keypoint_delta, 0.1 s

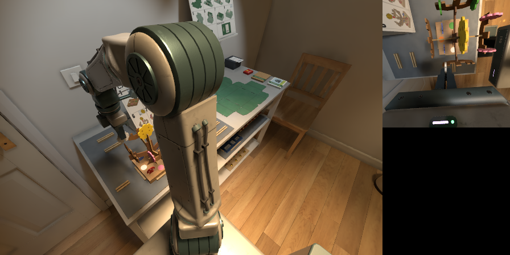R -259 448 417, 1 100 0, 70 0 -71, 3. Base. Camera 684, 0 70 71, 100 0 0

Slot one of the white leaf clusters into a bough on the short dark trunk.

R498513498503499497496499503 B500500500
